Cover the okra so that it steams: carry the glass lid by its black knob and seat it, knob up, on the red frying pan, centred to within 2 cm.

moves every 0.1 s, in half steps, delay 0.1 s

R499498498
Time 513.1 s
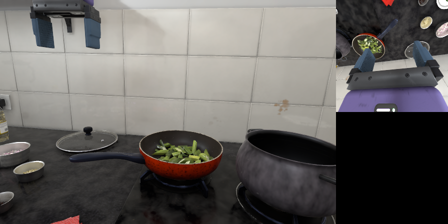C513 R448491350501600500401501514094e401396268

R496504506
R491512518
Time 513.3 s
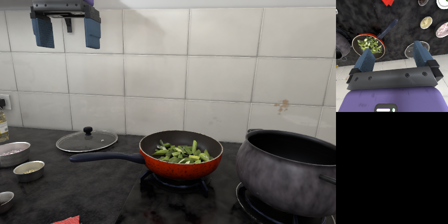C513 R448491350501600500401501514094e401396268

R484522536
R481534556
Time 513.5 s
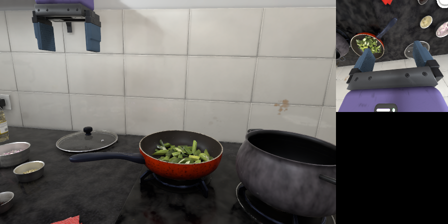C513 R447493353500600500401501514094e402396270

R476544569
R472550580
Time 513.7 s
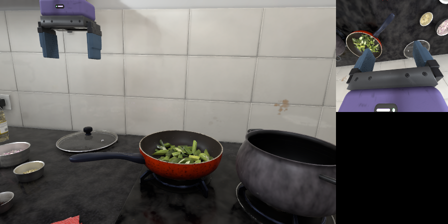C513 R445497360500600500401500514094e404396276

R470552584
R470554584
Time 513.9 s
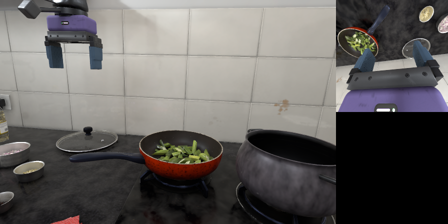C513 R442503369500600500401500514094e408397285

R470552584
R471552583
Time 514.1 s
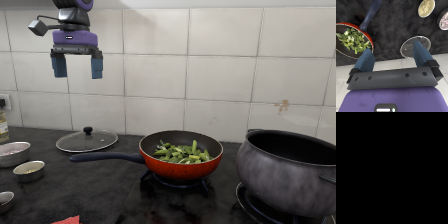C513 R438509379500600500401500514094e411399294

R471552583
R470554584
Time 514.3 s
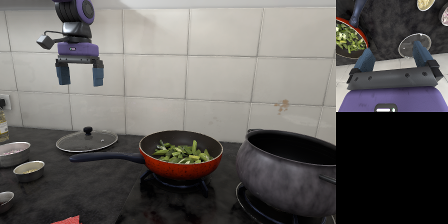C513 R435515388500600500401500514094e413402304

R469552582
R470552581
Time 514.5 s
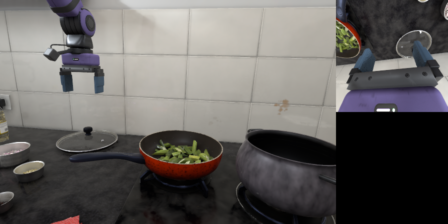C513 R432521397500600500401500514094e415406314

R471554583
R471554583
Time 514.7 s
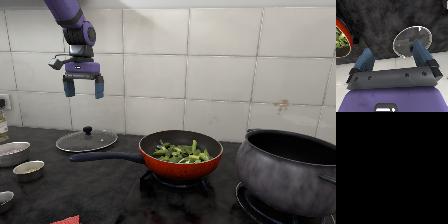C513 R429527407500600500401500514094e415411323

R471556583
R472556580
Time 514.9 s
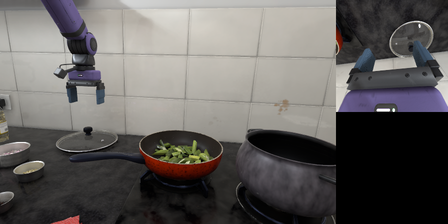C513 R426534416500600500401500514094e416417333

R472556580
R470556581
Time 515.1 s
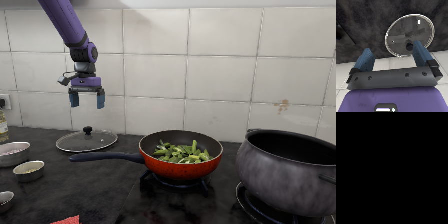C513 R423540425500600500401500514094e415423341

R470556577
R474554570
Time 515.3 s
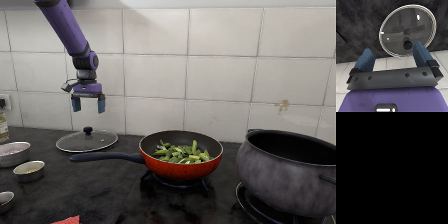C513 R419546434500600500401500514094e414431349

R481546556
R486532540
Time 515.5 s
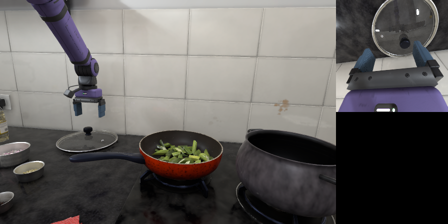C513 R417553442500600500401500514094e413438356

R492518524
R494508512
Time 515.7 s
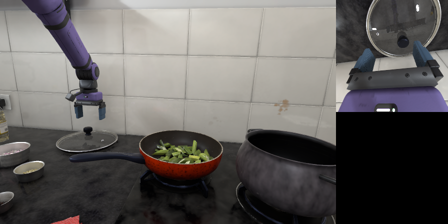C513 R415556445500600500401500514094e412443360

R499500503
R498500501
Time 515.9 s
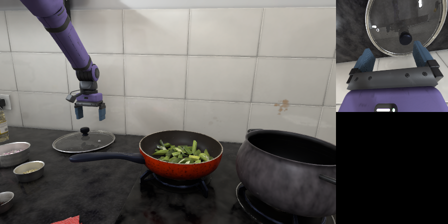C513 R415557446500600500401500514094e412445362

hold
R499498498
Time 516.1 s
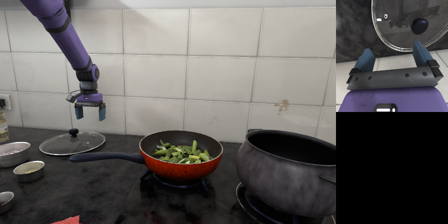C513 R415557447500600500401500514094e412445362

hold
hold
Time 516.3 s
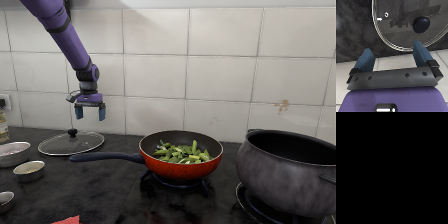C513 R415557447500600500401500514094e412445362

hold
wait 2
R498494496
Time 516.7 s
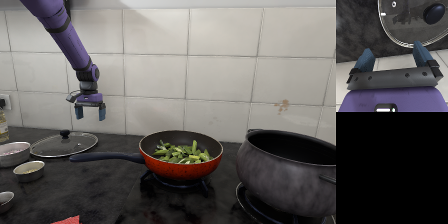C513 R415557447500600500401500514094e412445362

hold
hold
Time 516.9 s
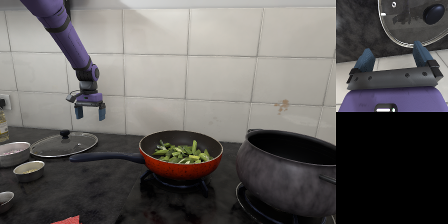C513 R415556446500600500401500514094e412445362

hold
R487502495
R470506492
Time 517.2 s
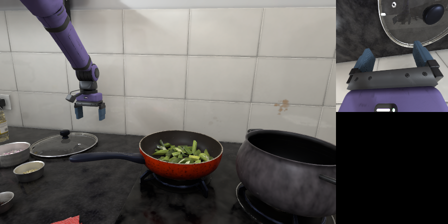C513 R415556446500600500401500514094e412445362

R447510488
R434516483
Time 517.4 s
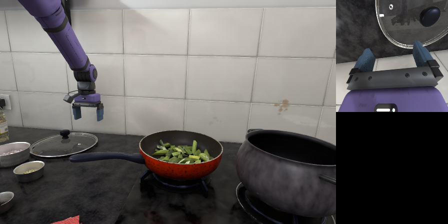C513 R412557446500600500401500514094e410444362

R424524481
R425530483
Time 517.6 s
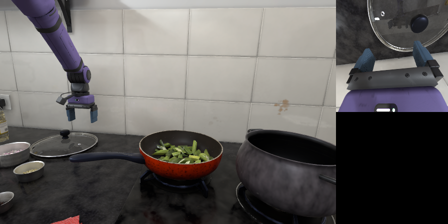C513 R404559444500600500401500514094e406444362

R436536487
R452542488
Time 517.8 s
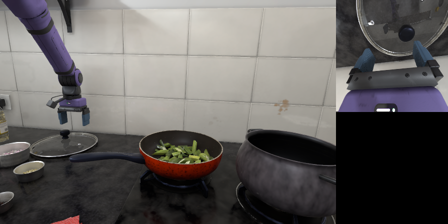C513 R396563442500600500401500514094e402445363

R471544492
R484540494
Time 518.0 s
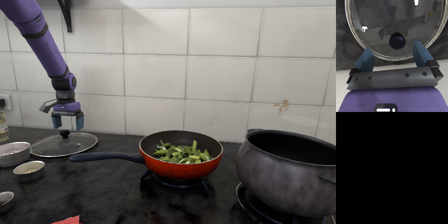C513 R391568441500600500401500514094e399447364

R494532496
R496522497
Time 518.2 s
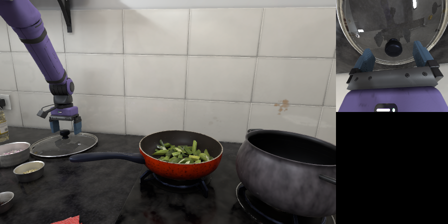C513 R389572441500600500401500514094e398449366

R500510500
hold
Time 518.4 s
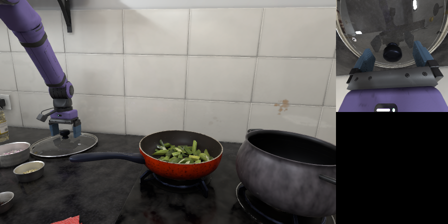C513 R389575441500600500401500514094e397451367

hold
R499498498500500500460
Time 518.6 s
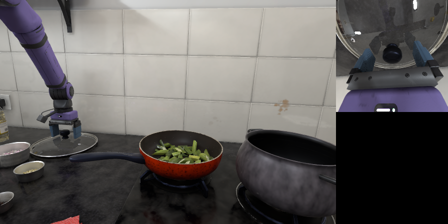C513 R389576441500600500401500514094e397452367

R499498498500500500460
R501498497500500500460
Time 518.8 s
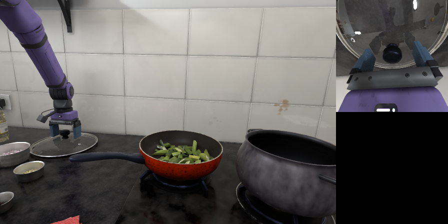C513 R389576441500600500401500514083e397452367

R501496497500500500460
R499496498500500500460
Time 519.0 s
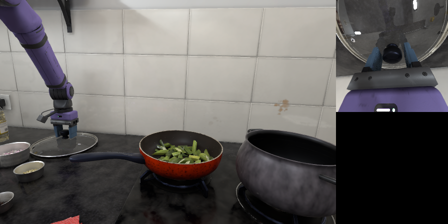C513 R389576441500600500401500514054e397452367

R499496498500500500490
R499496498500500500490
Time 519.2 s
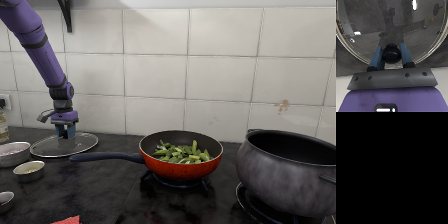C513 R389576441500600500401500514039e397452367

R499496498500500500490
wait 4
R500482500
R501464497
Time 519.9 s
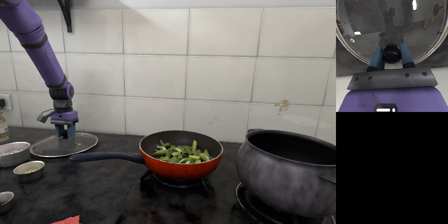C513 R389576441500600500401500514039e397452367

R505442496
R510422493500502500500
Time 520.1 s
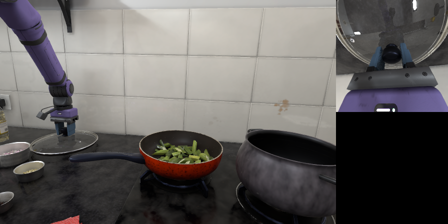C513 R389573441500600500401500514039e398450366

R520404490
R532396484
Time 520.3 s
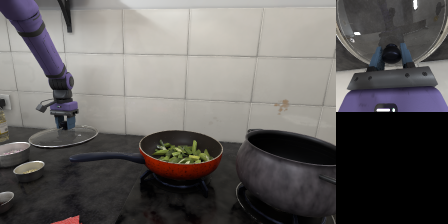C513 R390563440500600500401500514039e398445363

R549400476500502500500
R561408470
